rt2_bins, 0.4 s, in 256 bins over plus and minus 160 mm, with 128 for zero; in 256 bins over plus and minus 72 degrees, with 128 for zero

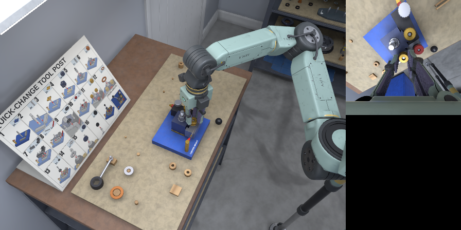R 630 14 123, 0 0 -100, -51 -86 0, 21. Base. Camera 421 551 906, 28 -53 -80, -87 -48 1

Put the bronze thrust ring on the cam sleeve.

0 128 128 128 128 128 128 178 128 128 128
